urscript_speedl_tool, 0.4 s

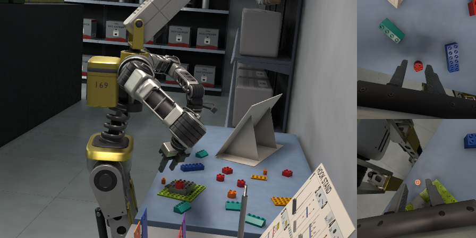R 0 606 1728, -30 87 40, 80 0 60, 39. L 101 573 2037, 0 100 0, -6 0 -100, 39. Base. Camera 675, 2 23 97, 100 -7 0

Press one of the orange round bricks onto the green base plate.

speedl(in_tool([-0.006, 0.001, 0.024, 0.00, 0.00, 0.00]), a=5) # right
rq_move(164) # right
speedl(in_tool([0.000, 0.000, 0.000, 0.00, 0.00, 0.00]), a=5) # left
rq_move(164) # left
set_base([0.000, 0.000, 0.000])
